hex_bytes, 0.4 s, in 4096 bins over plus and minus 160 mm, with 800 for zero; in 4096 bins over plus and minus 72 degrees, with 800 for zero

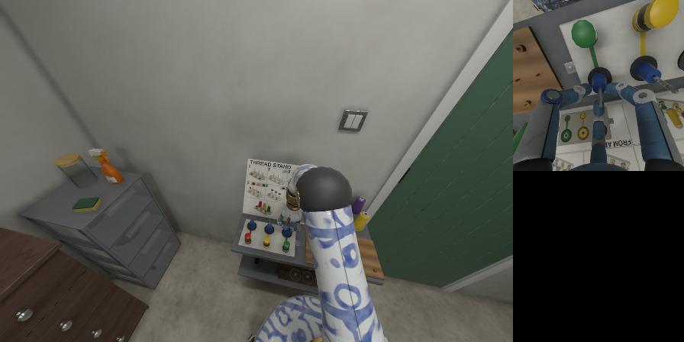R 153 712 445, 0 100 -1, -55 1 83, 24, tips 0 -20 147, 18 11 146, -16 10 146. Base. Camera 785, 0 65 76, 100 0 0

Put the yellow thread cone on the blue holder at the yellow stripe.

55D74059A8008008009CA80075880088684980076884F7FF800800800
